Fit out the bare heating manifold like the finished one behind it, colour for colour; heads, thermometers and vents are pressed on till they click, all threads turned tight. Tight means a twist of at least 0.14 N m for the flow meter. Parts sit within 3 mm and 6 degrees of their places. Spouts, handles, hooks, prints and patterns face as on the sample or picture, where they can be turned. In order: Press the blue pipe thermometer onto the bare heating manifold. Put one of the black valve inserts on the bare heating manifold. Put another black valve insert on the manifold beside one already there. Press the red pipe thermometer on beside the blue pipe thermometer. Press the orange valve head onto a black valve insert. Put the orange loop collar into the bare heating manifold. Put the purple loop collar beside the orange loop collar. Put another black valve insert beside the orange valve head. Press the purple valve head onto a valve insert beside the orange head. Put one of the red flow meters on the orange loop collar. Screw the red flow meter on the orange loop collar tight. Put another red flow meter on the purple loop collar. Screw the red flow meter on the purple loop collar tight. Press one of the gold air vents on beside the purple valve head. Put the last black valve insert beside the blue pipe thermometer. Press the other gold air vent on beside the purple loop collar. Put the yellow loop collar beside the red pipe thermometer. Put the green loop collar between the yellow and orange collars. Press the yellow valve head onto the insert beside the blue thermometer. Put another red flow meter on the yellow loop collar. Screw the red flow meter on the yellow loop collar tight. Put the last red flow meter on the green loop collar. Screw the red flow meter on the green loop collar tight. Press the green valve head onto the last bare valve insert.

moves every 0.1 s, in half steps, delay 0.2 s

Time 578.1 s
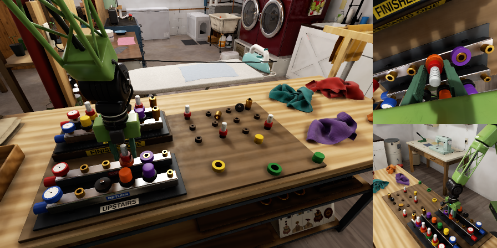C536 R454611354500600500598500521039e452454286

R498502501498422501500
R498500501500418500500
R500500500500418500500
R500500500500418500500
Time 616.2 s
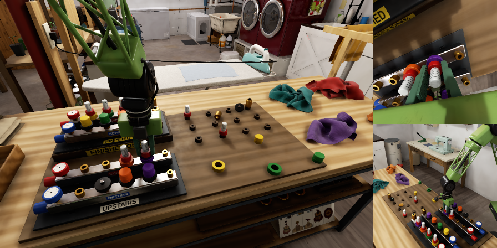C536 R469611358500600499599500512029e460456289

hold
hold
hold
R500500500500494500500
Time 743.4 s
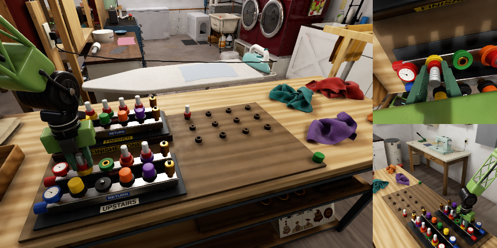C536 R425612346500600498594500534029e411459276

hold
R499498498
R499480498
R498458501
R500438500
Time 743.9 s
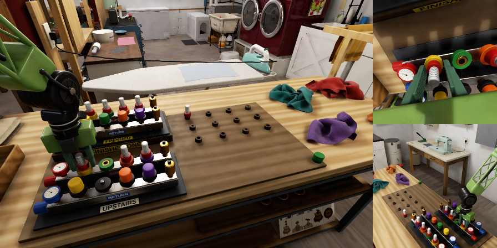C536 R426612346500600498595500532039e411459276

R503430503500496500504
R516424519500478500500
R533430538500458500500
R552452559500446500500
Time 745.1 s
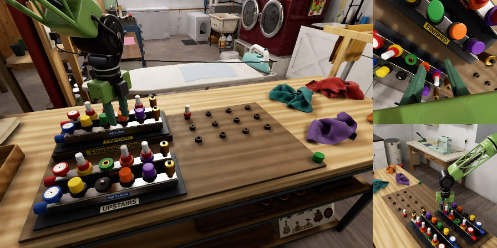C536 R451589374500600500536500593043e422464281

R568508578502436499500
R568506576502436499500
R568506576500436500500
R568508578500436500500
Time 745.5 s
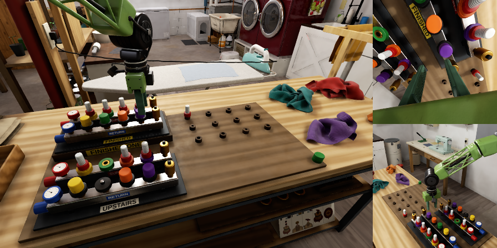C536 R465591391500600500489500599043e431474295

R566510577501436502500
R568508576503436501500
R568512576502436499500
R565518575500436500500
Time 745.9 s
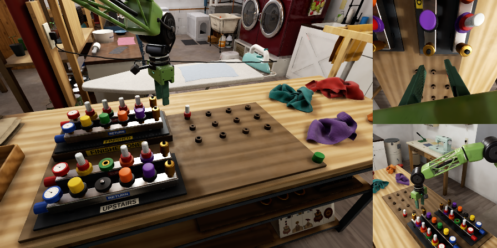C536 R480592408500600500444500583043e440488307

R564528573500436500500
R558546563502442499500
R544558549502450499500
R525556529500470500500
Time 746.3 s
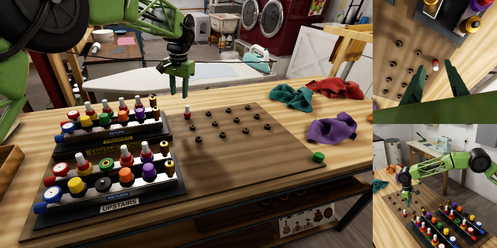C536 R494596424499600499412500547043e450507321

R509546511
R501524502
R498514501502500499500
R498508501
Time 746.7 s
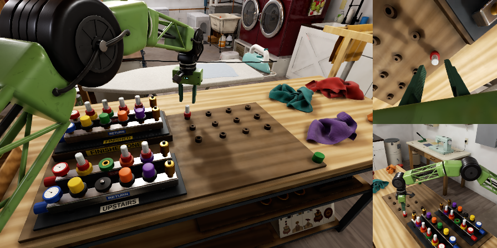C536 R501607431499600499403500525043e455520328

hold
hold
hold
hold
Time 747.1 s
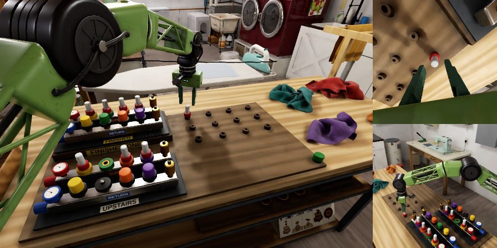C536 R500609431500600500403500525043e455520328

hold
R499500498
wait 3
R500520500
R500540500
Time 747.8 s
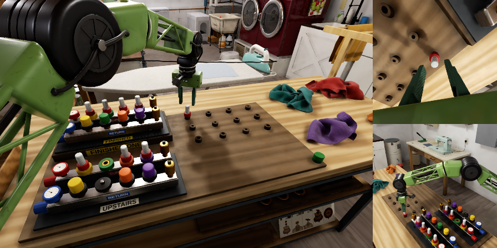C536 R500609431500600500403500525043e455519328

R501552502
R500548500
R500540500
R500530500
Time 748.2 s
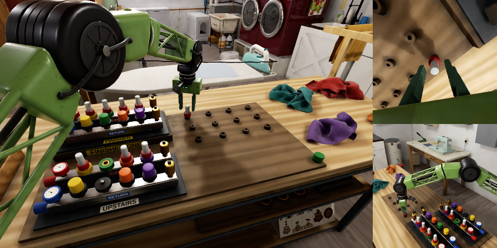C536 R500617431500600500403500525043e455522329

R500518500
R500512500499502498476
R500506500
R500502500500500500500
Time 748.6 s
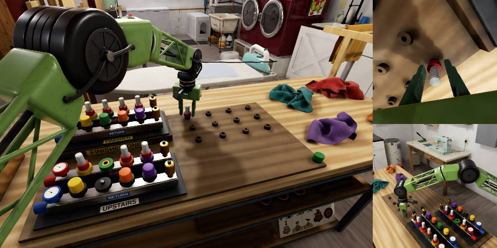C536 R500623431500600500403500525043e456524330

hold
R500500500
hold
R500496500
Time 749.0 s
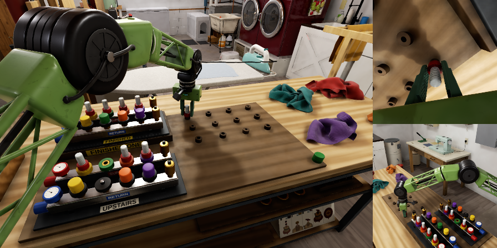C536 R500623431500600500403500526029e456524331

R500480500
R499458498500496500500
R495430493500480500500
R490406485500460500500
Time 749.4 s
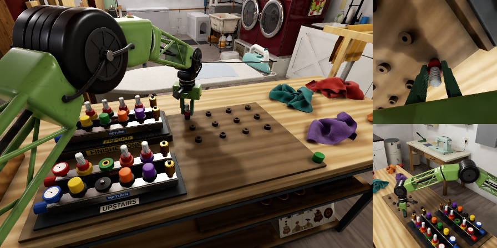C536 R500621431500600500403500525029e456524330

R476402469500446500500
R463412452500438500500
R450430436500436500500
R443448424501436502500
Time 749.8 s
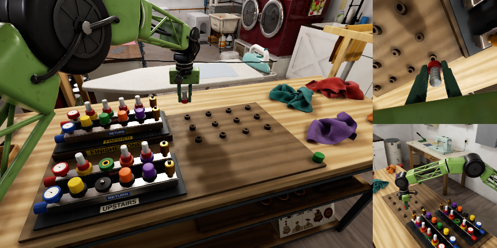C536 R497602426500600500400500493029e453513325

R438466417501436502500
R437478413500436500500
R434488412500434500500
R432494413498434501500
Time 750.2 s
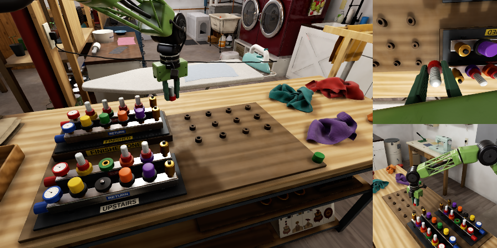C536 R484592409500600501415501448029e444492310

R432500413498436501500
R432502413499436503500
R435500410499436503500
R433502410498436501500
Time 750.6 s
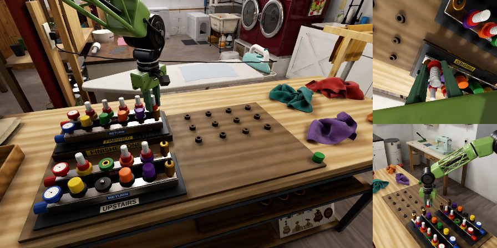C536 R470591390500600501450501414029e434476296

R432502413498436501500
R434504412498434501500
R436510412501434502500
R435518414501436502500
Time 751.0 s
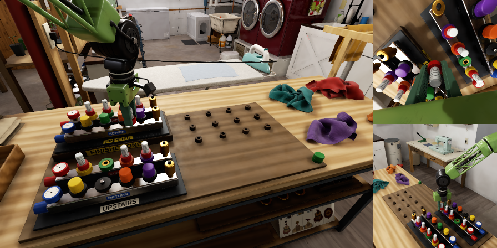C536 R455592371499600500496500400029e426465282

R441536423498440501500
R453554437498446501500
R472560464498466501500
R490552485
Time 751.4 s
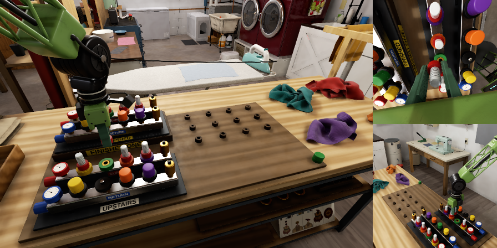C536 R442598353499600500541500409029e419458272

R499534498
R500514500
R500504500
R500504500
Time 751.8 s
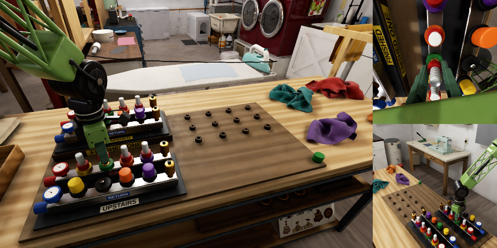C536 R440607350498600499550500414029e419459275

hold
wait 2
R500504500
R503510501
R503514501
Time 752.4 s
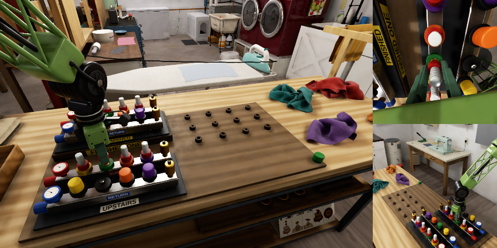C536 R440608350498600499550500413029e419460275

R500512500
R500508500
R500502500502504499500
R500500500502534499500
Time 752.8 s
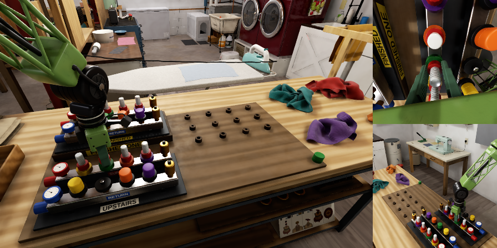C536 R440610350498600499550500413029e419461277

R500502500500566500500
R500502500500580500500
R500500500502582499500
R500500500502582499500
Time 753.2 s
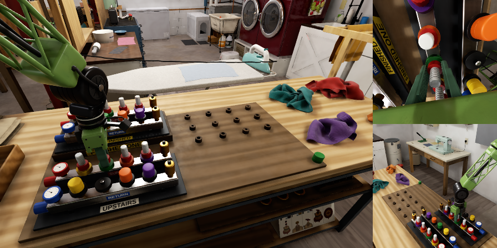C536 R440611350499600499527500404029e419461277

R500500500500580500500
R500500500500580500500
R500500500502580499500
R500500500499580498500
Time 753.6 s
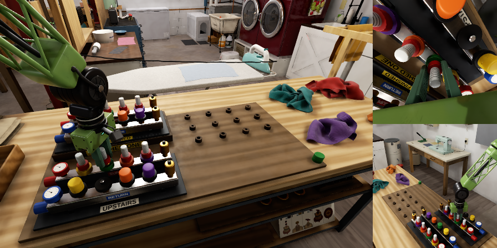C536 R440611350498600500467500405029e420461277

R502500499499580498500
R503500501501580497500
R502500499499580498500
R500500500499580498500
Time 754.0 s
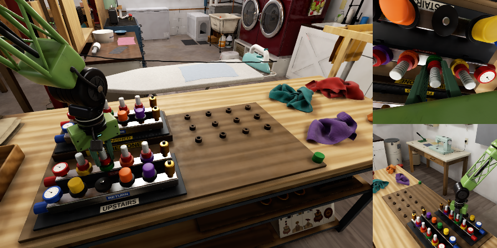C536 R440611350499600501415500447029e419460276

R500500500499580498500
R503500501499580498500
R503500501499580498500
R502500499499580498500
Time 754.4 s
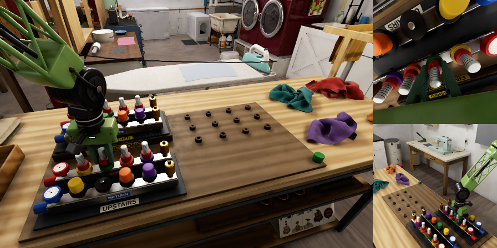C536 R440611350500600502400500504029e419460276

R502500499499582498500
R502500499499582498500
R502500499499580498500
R502500499497580499500
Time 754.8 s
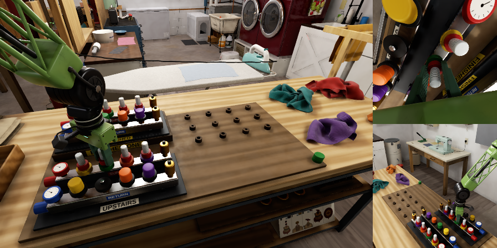C536 R440611350501600502416500554029e419460276

R502500499497580499500
R502500499497580499500
R502500499497580499500
R502500499497580499500
